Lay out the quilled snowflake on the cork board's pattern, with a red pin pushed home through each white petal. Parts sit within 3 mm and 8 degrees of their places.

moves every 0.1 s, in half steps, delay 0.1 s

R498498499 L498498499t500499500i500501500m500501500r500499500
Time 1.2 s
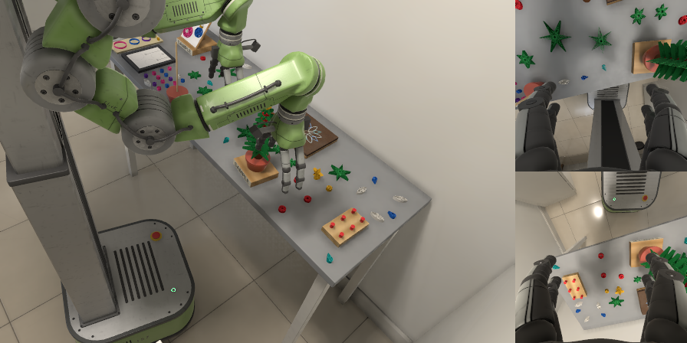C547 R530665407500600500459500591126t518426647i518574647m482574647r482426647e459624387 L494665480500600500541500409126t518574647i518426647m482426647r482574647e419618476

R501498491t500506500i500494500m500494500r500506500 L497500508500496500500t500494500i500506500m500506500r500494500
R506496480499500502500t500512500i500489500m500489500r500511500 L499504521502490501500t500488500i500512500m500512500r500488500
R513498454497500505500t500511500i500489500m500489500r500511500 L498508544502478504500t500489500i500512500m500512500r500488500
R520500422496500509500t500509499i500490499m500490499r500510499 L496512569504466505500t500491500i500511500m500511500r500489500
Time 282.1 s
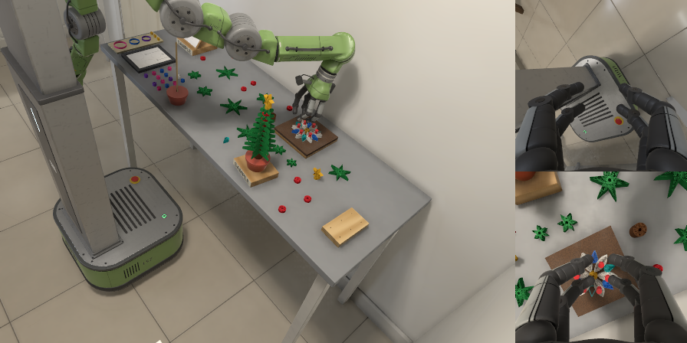C547 R562694499478597493469500595021t518481647i518518647m482518647r482482646e501626483 L342782540491591459493541591050t518533647i518467647m482467647r482533647e378659541

R565478560518442466500
R540490550522436468500
R499508527522436473500
R461522507518440482500
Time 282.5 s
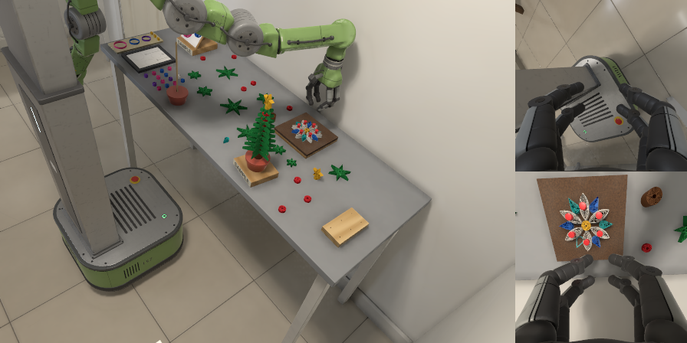C547 R575691511501600502432499573021t518481647i518519647m482518647r482482646e501625487 L342782540491591459493541591050t518533647i518467647m482467647r482533647e378659541

R419534482511450491500
R393534468503460497500
R381532457496472501500
R379528451491482505500
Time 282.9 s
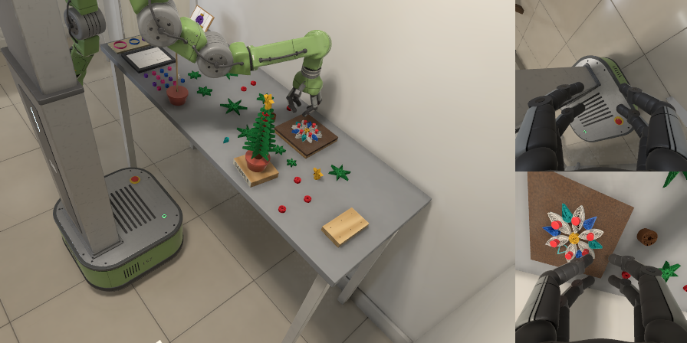C547 R558698507505599510411500546021t518481647i518519647m482518647r482482646e483640481 L342782540491591459493541591050t518533647i518467647m482467647r482533647e378659541

R378524447487492509500
R379520445482498510500
R382514446479504510500
R382510443476508512500
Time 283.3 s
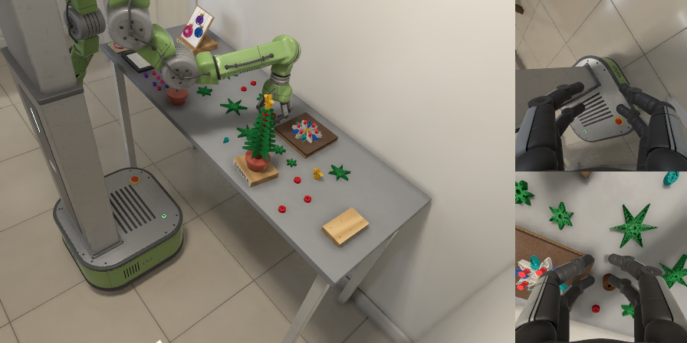C547 R532702496501600500409501541021t518481647i518519647m482518647r482482646e461648475 L342782540491591459493541591050t518533647i518467647m482467647r482533647e378659541

R384506441475514516500
R388502440475518516500
R399498444475520516500
R412496449475522516500
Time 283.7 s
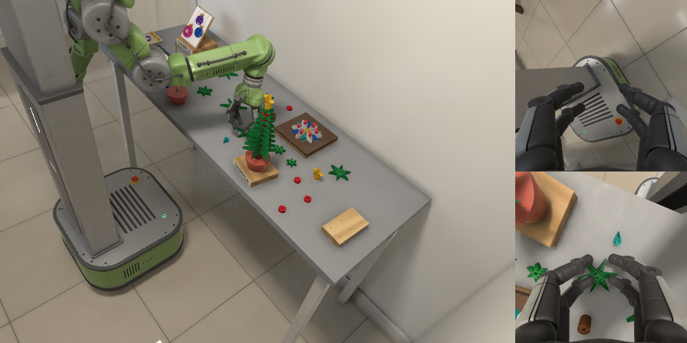C547 R508703483491598483413500549021t518481647i518519647m482518647r482482646e443649470 L342782540491591459493541591050t518533647i518467647m482467647r482533647e378659541

R436500463480518514500
R462504477487514509500
R482504489
hold
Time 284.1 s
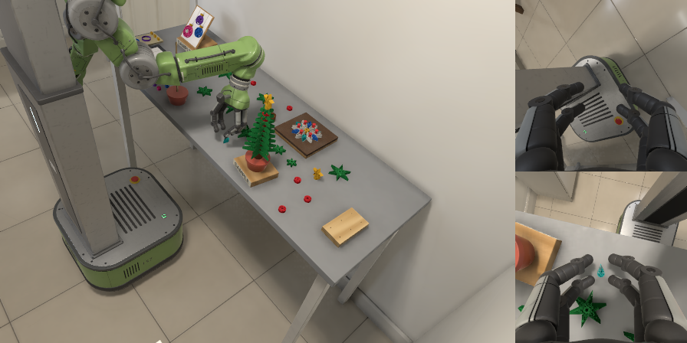C547 R496703476481594473419500559021t518481647i518519647m482518647r482482646e436646467 L342782540491591459493541591050t518533647i518467647m482467647r482533647e378659541

hold
R500500500498500501500
hold
hold
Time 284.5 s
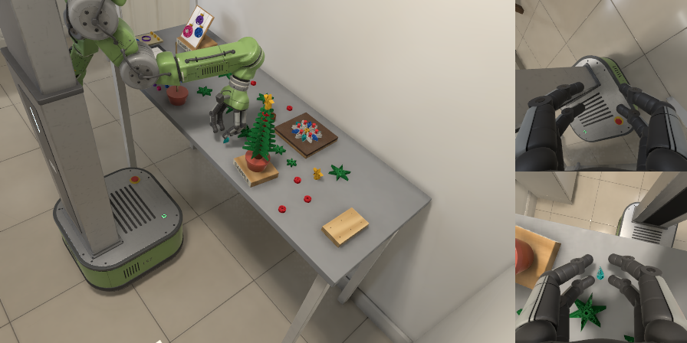C547 R496703476480594472419500559021t518481647i518519647m482518647r482482646e436646467 L342782540491591459493541591050t518533647i518467647m482467647r482533647e378659541

hold
hold
hold
R502500499
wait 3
R500488500
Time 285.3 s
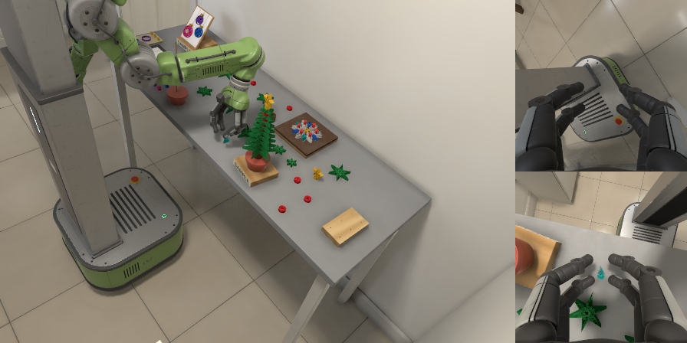C547 R496703476480594472419500559021t518481647i518519647m482518647r482482646e436646467 L342782540491591459493541591050t518533647i518467647m482467647r482533647e378659541

R500476500
R506474498500500503500e511476504
R512480495501500507500e519472507 Le491496508
R520492496508494512500e529476509
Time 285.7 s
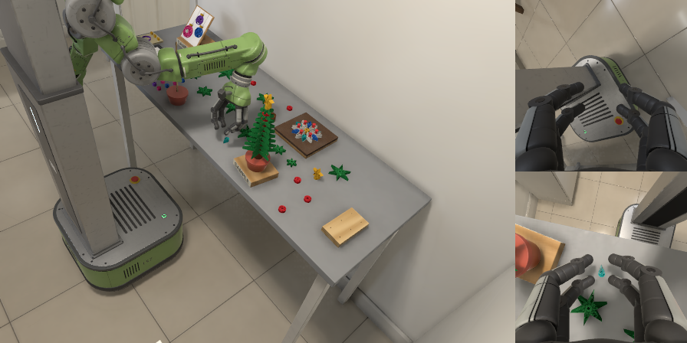C547 R497698476479594472419499559021t518481647i518519647m482518647r482482646e437643468 L342782540491591459493541591050t518533647i518467647m482467647r482533647e378659541

R520502496516486515500e531480508 Le505504496
R515504495528480511500e513482502
R505502496536478506500e493490495
R502504496531482500500
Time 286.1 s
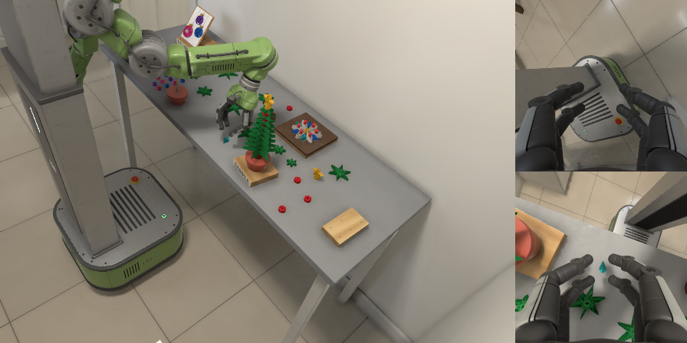C547 R500699476473595484414483549021t518481647i518519647m482518647r482482646e442639469 L342782540491591459493541591050t518533647i518467647m482467647r482533647e377659541

R500508497520488499500
R500506500
hold
R500500500500500500500
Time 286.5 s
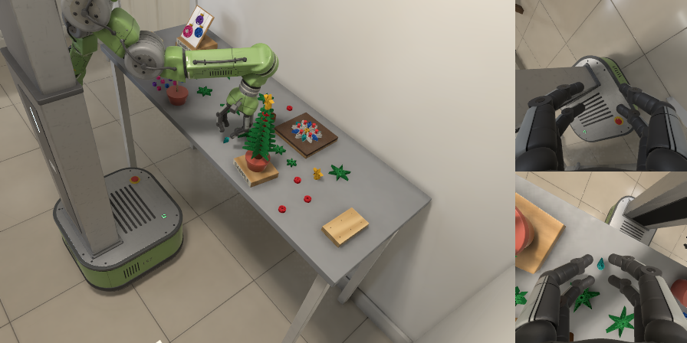C547 R501700476474596494411478540021t518481647i518519647m482518647r482482646e441639469 L342782540491591459493541591050t518533647i518467647m482467647r482533647e377658542

hold
hold
R497506500495504497500
R491512502486510493500
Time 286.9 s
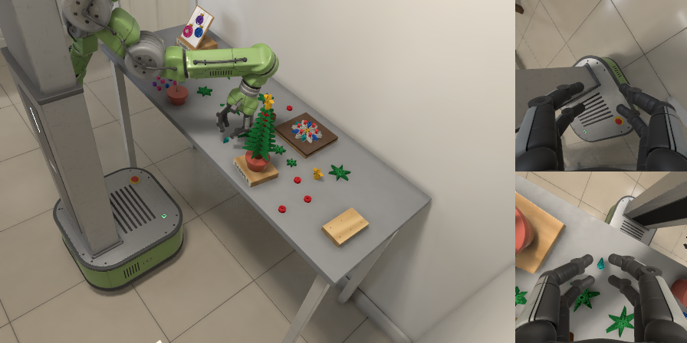C547 R501700476474596494411478540021t518481647i518519647m482518647r482482646e441639468 L342782540491591459493541591050t518533647i518467647m482467647r482533647e377658542

R485522505475518490500
R481530506468522488500
R484532506470520489500
R488530505478514493500
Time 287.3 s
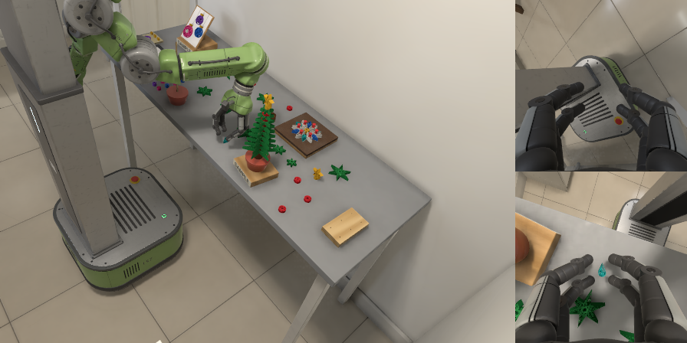C547 R497706476480595477417496555021t518481647i518519647m482518647r482482646e437643468 L342782540491591459493541591050t518533647i518467647m482467647r482533647e377658542

R494528502489508496500
R497526500
hold
R500504500
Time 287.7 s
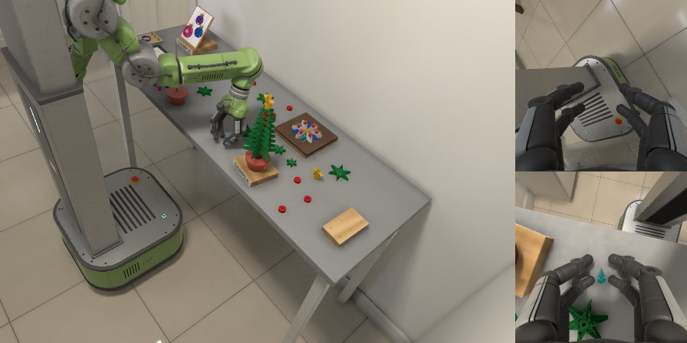C547 R497711476480594472419500558021t518481647i518519647m482518646r482482646e437645468 L342782540491591459493541591050t518533647i518467647m482467647r482533647e377658542

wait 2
Rt500503500i500497500m500498500r500502500
Rt500505500i500495500m500496500r500504500
Rt500501500i500499500m500499500r500501500
Rt500503499i500496499m500496499r500503499
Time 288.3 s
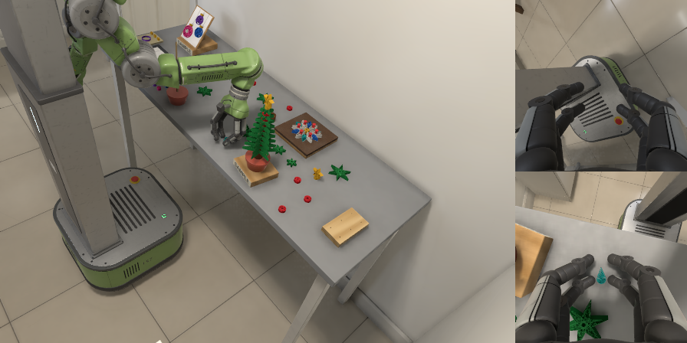C547 R497711477480594473419500558017t518484647i518516647m482517646r482483646e437645468 L342782540491591459493541591050t518533647i518467647m482467647r482533647e377658542

Ri500496499m500496499r500504499
Rt500503499
Rr500502500
hold
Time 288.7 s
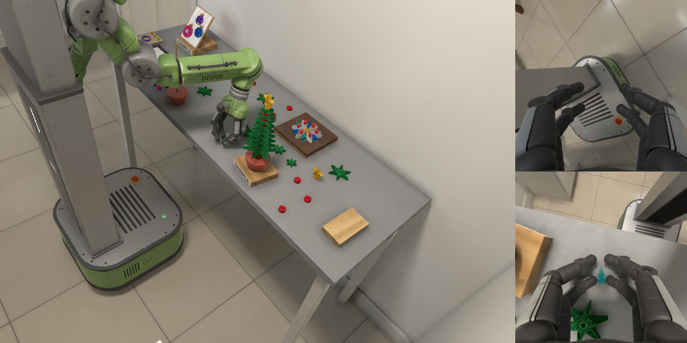C547 R497711477480594473419500558009t518487646i518512646m482514646r482486646e437645468 L342782540491591459493541591050t518533647i518467647m482467647r482533647e377658542

hold
R499486498
R500472500
R510466502498494501500
R525470505495484504500
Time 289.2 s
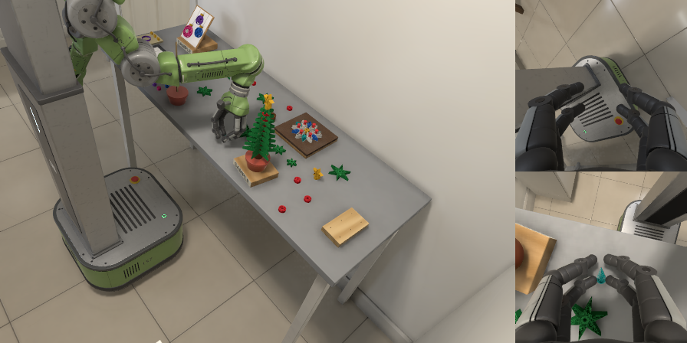C547 R497707477480594472419500558008t518487646i518512646m482514646r482486646e437644467 L342782540491591459493541591050t518533647i518467647m482467647r482533647e377658542

R552476511493466504500
R578480517490450503500
R590484523490438503500
R596486526491432502500
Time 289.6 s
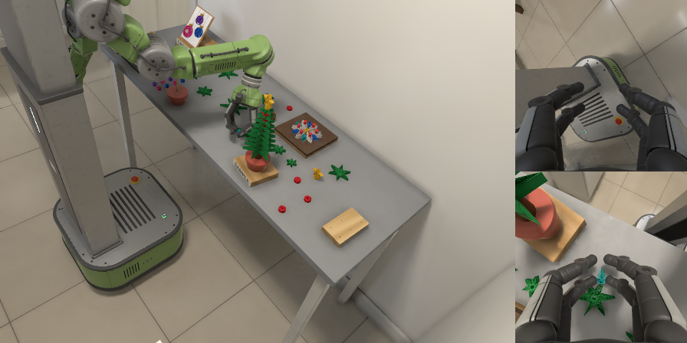C547 R510702479487592462405500533008t518487646i518512646m482514646r482486646e446642471 L342782540491591459493541591050t518533647i518467647m482467647r482533647e377658542

R594486527493430501500
R592486527493428498500
R590486525497426497500
R590486525500426497500
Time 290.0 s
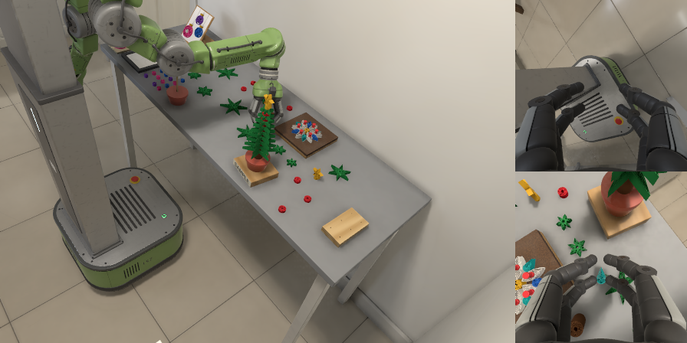C547 R533699485511589456403499474008t518487646i518512646m482514646r482486646e458640478 L342782540491591459493541591050t518533647i518467647m482467647r482533647e377658542

R589484524500424497500
R588484522502424499500
R589484521504424499500
R591484520506424500500
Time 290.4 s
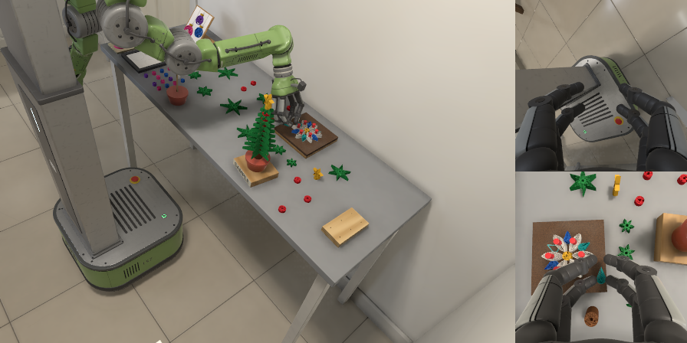C547 R553696491532590469432499427008t518487646i518512646m482514646r482486646e463640479 L342782540491591459493541591050t518533647i518467647m482467647r482533647e377658542

R589484518505422503500
R588488517505422506500
R588492514505422506500
R586500511504426507500
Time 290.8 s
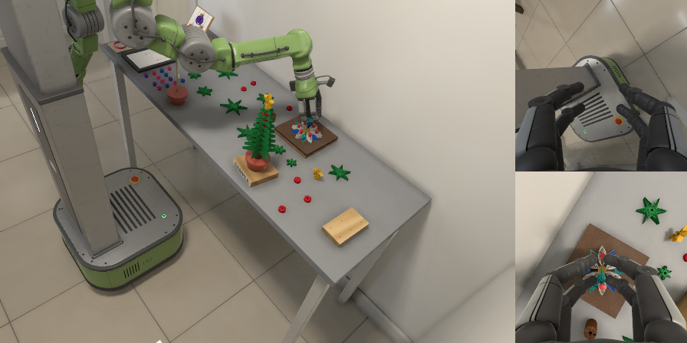C547 R571694495538592489475499403008t518487646i518512646m482514646r482486646e471637479 L342782540491591459493541591050t518533647i518467647m482467647r482533647e377658542

R569518507502440509500
R548534504504456507500
R523540502503476503500
R504534499
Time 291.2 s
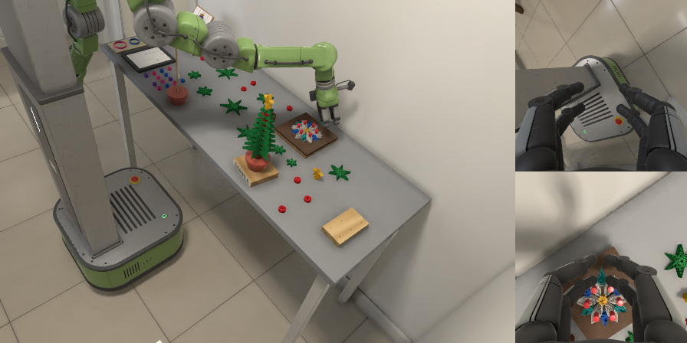C547 R584699497533594505515500401008t518487646i518512646m482514646r482486646e487631479 L342782540491591459493541591050t518533647i518467647m482467647r482533647e377658542

R496520498502498499500
hold
hold
hold
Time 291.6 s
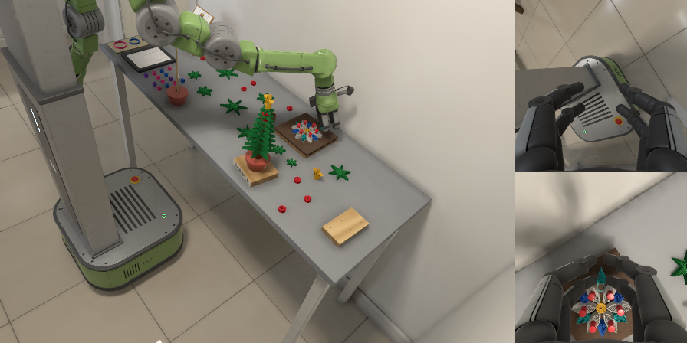C547 R584703497534594506517500401008t518487646i518512646m482514646r482486646e488631478 L342782540491591459493541591050t518533647i518467647m482467647r482533647e377658542

hold
R497502500500498500500
R494506500
R494510500
R496512501
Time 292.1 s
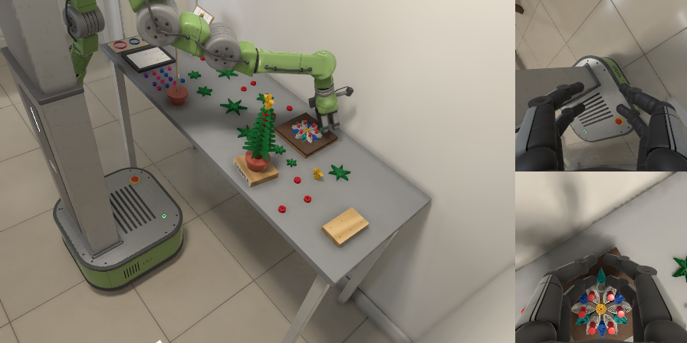C547 R584704497534594506518500402008t518487646i518512646m482514646r482486646e488632478 L342782540491591459493541591050t518533647i518467647m482467647r482533647e377658542

R497508500
hold
hold
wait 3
R497496500
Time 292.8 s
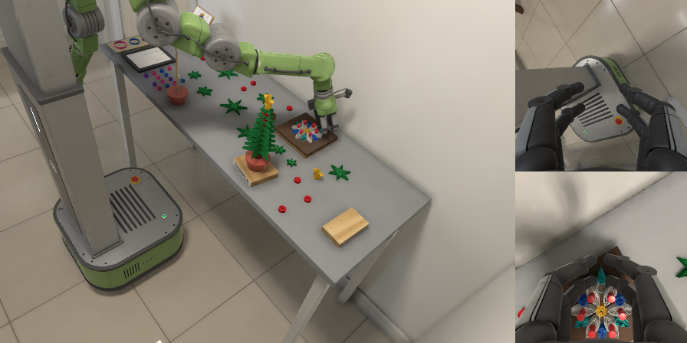C547 R584706497534594506518500402008t518487646i518512646m482514646r482486646e488632478 L342782540491591459493541591050t518533647i518467647m482467647r482533647e377658542

hold
hold
hold
Ri500501500m500499500
Rt500498500i500503500m500501500r500499500
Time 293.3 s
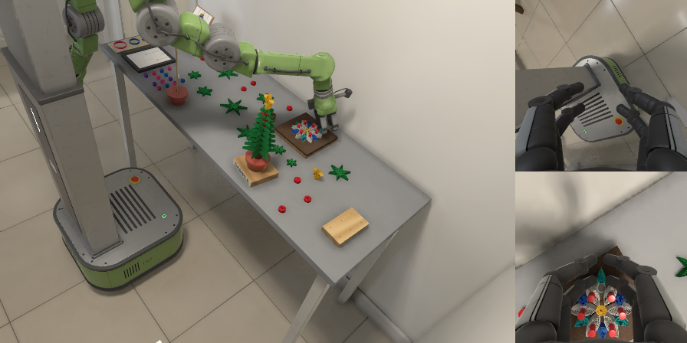C547 R583705497534594506518500402008t518487646i518512646m482514646r482486646e488632478 L342782540491591459493541591050t518533647i518467647m482467647r482533647e377658542

Rt500495501i500506501m500503501r500497501
Rt500495501m500504501
hold
Ri500502500m500502500r500498500
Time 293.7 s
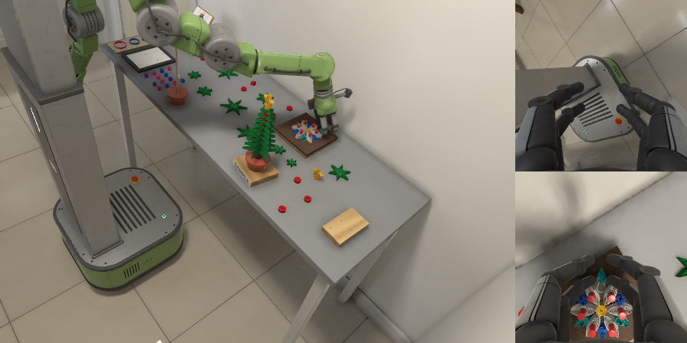C547 R583705497534594506518500402018t518482647i518517647m482517647r482483647e488632478 L342782540491591459493541591050t518533647i518467647m482467647r482533647e377658542

R504498502
R515498503
R524498503
R527496503
R521496503
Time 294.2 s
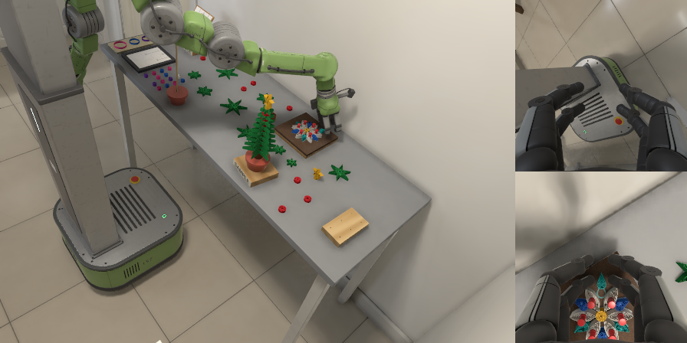C547 R587705498534594506518500402020t518482647i518518646m482518647r482482647e491630479 L342782540491591459493541591050t518533647i518467647m482467647r482533647e377658542

hold
hold
hold
hold
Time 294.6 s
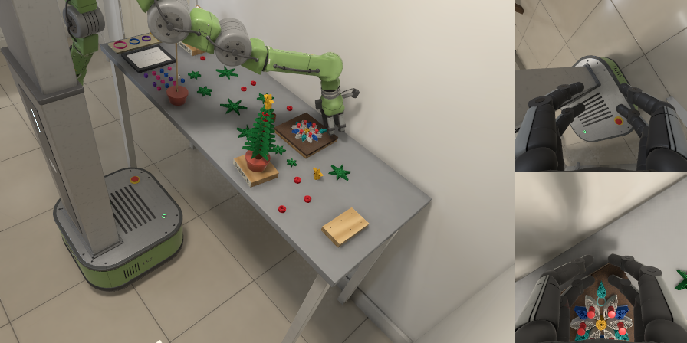C547 R589705498534594506518500402020t518482647i518518646m482518647r482482647e495628479 L342782540491591459493541591050t518533647i518467647m482467647r482533647e377658542

Rt500503500i500498500m500497500r500503500
Rt500505500i500495500m500495500r500506500
Rt500505500m500495500
Rt500505500i500495500m500495500r500506500
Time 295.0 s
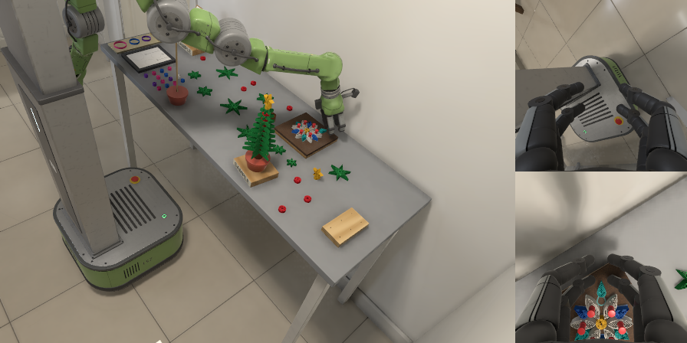C547 R589705498534594506518500402014t518486647i518515647m482515647r482485647e495628479 L342782540491591459493541591050t518533647i518467647m482467647r482533647e377658542

Rt500504500i500495500m500495500
Rt500502499i500496499m500496499r500504498
Rt500501500i500498500m500498500r500502500
Ri500499500
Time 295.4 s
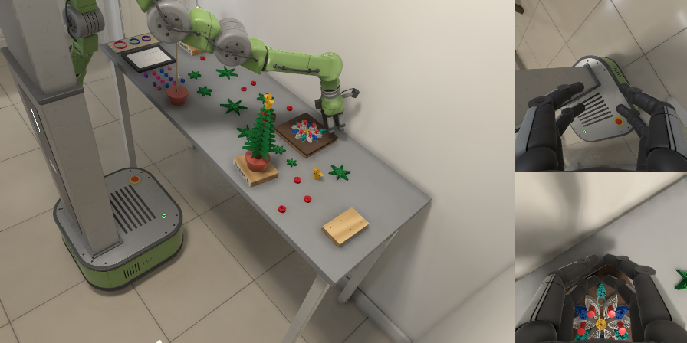C547 R589705498534594506518500402004t518490646i518510646m482510647r482490647e495629479 L342782540491591459493541591050t518533647i518467647m482467647r482533647e377658542

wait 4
R497498500
hold
R497498500
R492498499
R485498497
R479498497
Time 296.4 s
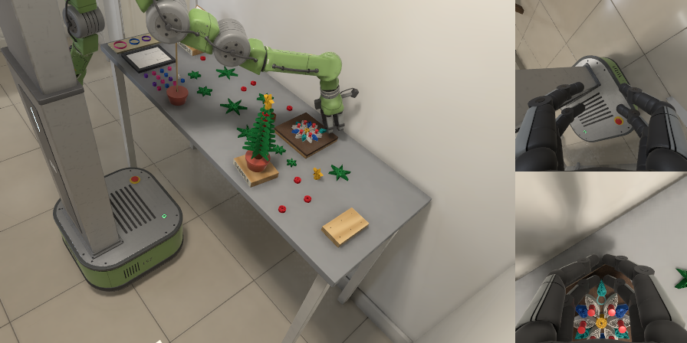C547 R588705498534594506518500402004t518490647i518510646m482510647r482491647e493630479 L342782540491591459493541591050t518533647i518467647m482467647r482533647e377658542

R477496498
R480498498
R485498497
R490500498
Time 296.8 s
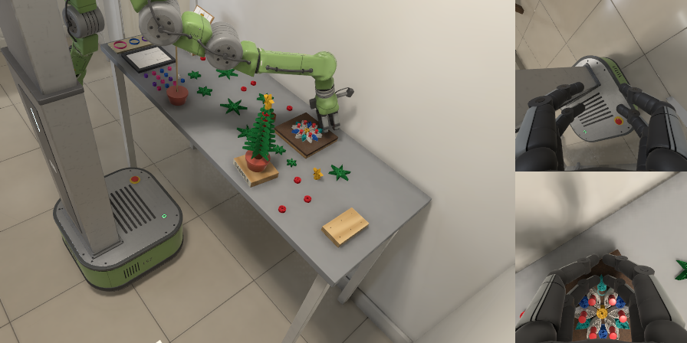C547 R584705498534594506518500402003t518490647i518510646m482510647r482491647e489631479 L342782540491591459493541591050t518533647i518467647m482467647r482533647e377658542

R496498498
hold
hold
hold
hold
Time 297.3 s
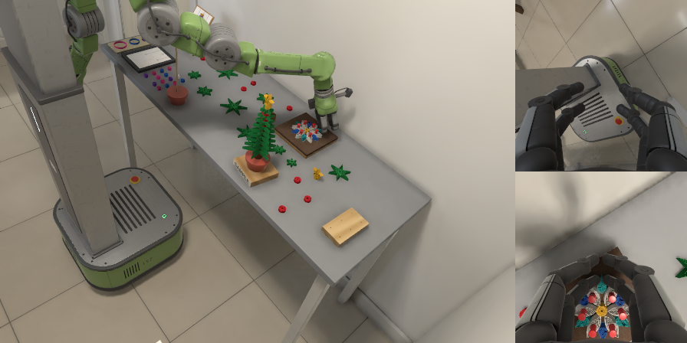C547 R584705498534594506518500402003t518490647i518510646m482510647r482491647e488632478 L342782540491591459493541591050t518533647i518467647m482467647r482533647e377658542

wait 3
R496498498
R493498498
R490498498
R490498498
hold
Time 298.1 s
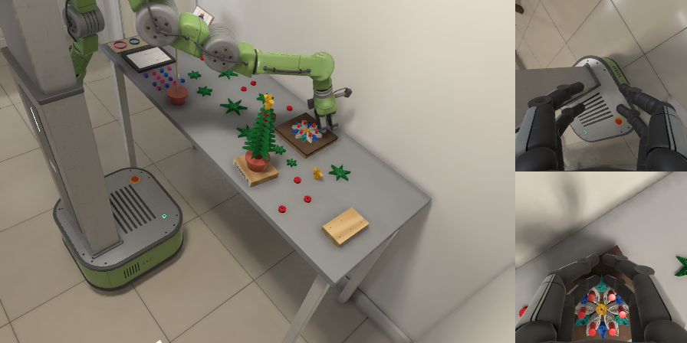C547 R583705497534594506518500402003t518490647i518510646m482510647r482491647e487633478 L342782540491591459493541591050t518533647i518467647m482467647r482533647e377658542

R497498500
hold
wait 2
R497486500t500495500i500506500m500505500r500494500
R496470498t500489500i500511500m500511500r500489500e500486500 Le500502500
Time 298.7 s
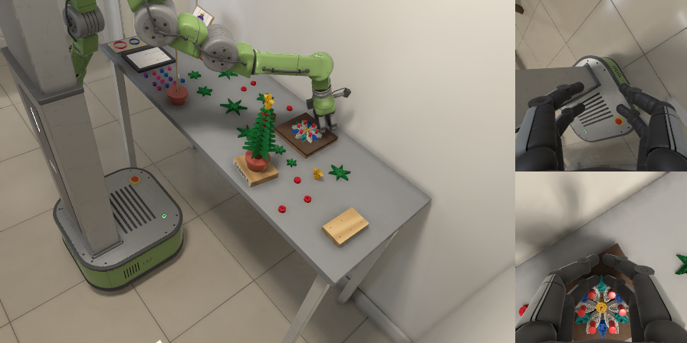C547 R582705497534594506518500402003t518490647i518510646m482510647r482491647e487633478 L342782540491591459493541591050t518533647i518467647m482467647r482533647e377658542

R492452497498500507500t500484500i500516500m500516500r500484500e506478500
R481442493497500515500t500483500i500518500m500518500r500482500e511472501
R463430487495500528500t500487500i500514500m500514500r500486500e517458501 Le503502497
R440426483493500538500
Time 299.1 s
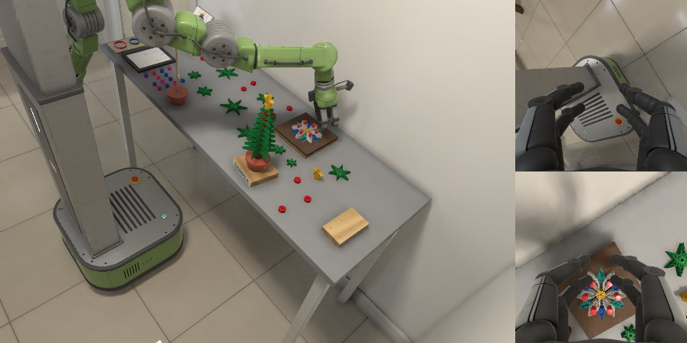C547 R580696497529596505518500402034t518474647i518524646m482524647r482476647e487629478 L342782540491591459493541591050t518533647i518467647m482467647r482533647e377658542

R430428486493500538500
R431438490495502531500
R446460496497502521500
R466480500498500513500
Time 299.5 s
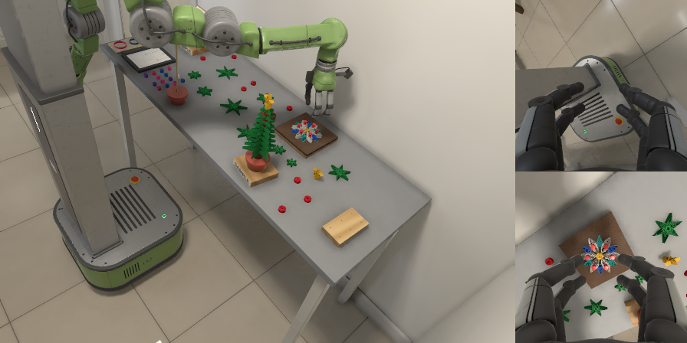C547 R565681494504600501517500401050t518467647i518533646m482533647r482467647e487620478 L342782540491591459493541591050t518533647i518467647m482467647r482533647e378659541

R483494502
hold
R497498500
hold
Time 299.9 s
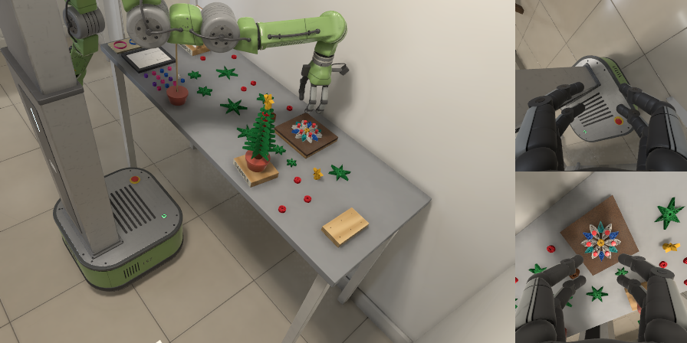C547 R562680494501600500517500402050t518467647i518533646m482533647r482467647e486619478 L342782540491591459493541591050t518533647i518467647m482467647r482533647e378659541

hold
hold
hold
hold
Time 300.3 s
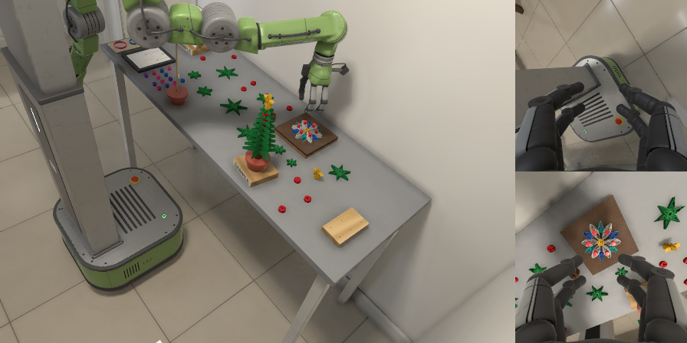C547 R562680494500600500517500402050t518467647i518533646m482533647r482467647e486619478 L342782540491591459493541591050t518533647i518467647m482467647r482533647e378659541

hold
hold
hold
hold
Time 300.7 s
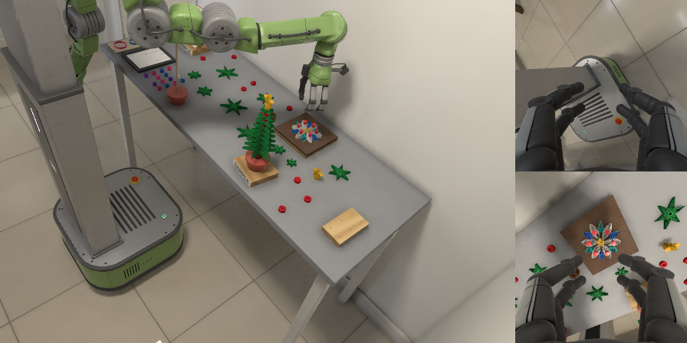C547 R562680494500600500517500402050t518467647i518533646m482533647r482467647e486619478 L342782540491591459493541591050t518533647i518467647m482467647r482533647e378659541

done
